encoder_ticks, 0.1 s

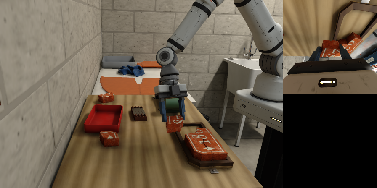R joints 13 36 110 40 43 55, 568 -20 94, 8 43 -90, -98 17 -1, 61. Torso joints 557. Base. Camera 1018 586 436, -44 -84 -32, -89 45 3
2200,2455,3300,2506,2538,2668,61,557,0,0,2048

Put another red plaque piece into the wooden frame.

2217,2425,3367,2482,2551,2575,49,557,0,0,2048
